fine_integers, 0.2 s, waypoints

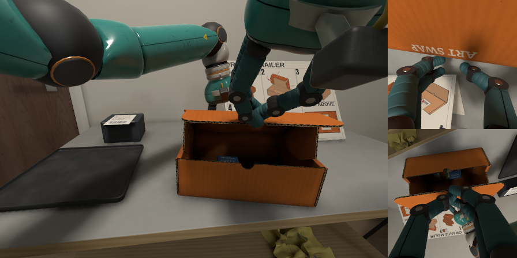R 408 -30 181, 60 11 -79, -3 99 11, 0, tips 0 -1 143, 12 2 145, -12 2 146. L 636 -10 72, 4 -26 -96, -3 96 -26, 24, tips 0 21 145, 12 -20 147, -12 -20 147. Base. Head 10 19. Camera 194 16 228, 93 16 -32, 17 -99 0
40787,-3032,18096,27,24954,1520,0,0,-125,14346,1151,241,14500,-1151,219,14582,63619,-1039,7151,-570,30828,-4119,2375,0,2110,14529,1151,-1955,14657,-1151,-1995,14678,0,0,0,1715,3301

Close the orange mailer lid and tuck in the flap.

40854,-3005,18028,27,24953,1518,0,0,1219,13597,1151,-785,13990,-1151,-981,13985,62607,-1049,6879,-572,30825,-4146,2389,0,2154,14521,1152,-1964,14652,-1152,-2004,14672,1,5,-1,1713,3300
